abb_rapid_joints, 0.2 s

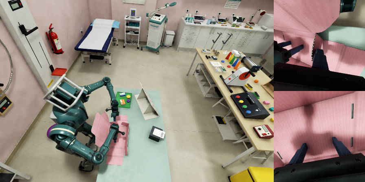R joints 67 24 -86 99 -112 88 76, 413 -55 795, 0 0 -100, -2 -100 0, 76. L joints 84 51 -102 118 -90 55 54, 385 107 850, 1 -42 -91, 16 90 -41, 0. Torso joints 358. Base. Camera 537 -697 2116, 5 71 -70, 100 1 7
T_ROB_R: MoveAbsJ [66.7,24.4,-85.8,99.5,-111.8,88.0,76.1], vmax, fine, tool0;
T_ROB_R: g_MoveTo 76.0;
T_ROB_L: MoveAbsJ [84.3,51.0,-102.0,117.5,-90.2,54.5,54.3], vmax, fine, tool0;
T_ROB_L: g_MoveTo 0.0;
Set_torso [357.9];
Set_base [0.0,0.0,0.0];

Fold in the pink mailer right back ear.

T_ROB_R: MoveAbsJ [65.3,24.5,-86.7,98.1,-112.9,86.0,75.5], vmax, fine, tool0;
T_ROB_R: g_MoveTo 75.8;
T_ROB_L: MoveAbsJ [84.2,44.1,-102.0,116.2,-91.6,55.8,60.4], vmax, fine, tool0;
Set_base [-0.3,-0.1,0.0];
